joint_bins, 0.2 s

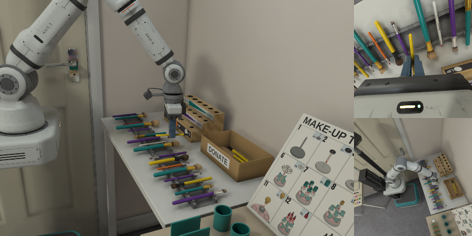R joints 12 34 109 0 36 -3, 559 -103 91, 2 0 -100, 15 99 0, 6. Torso joints 467. Camera 259 -1057 522, 29 89 -35, 95 -30 4

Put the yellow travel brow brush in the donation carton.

128 132 114 127 136 158 0 128
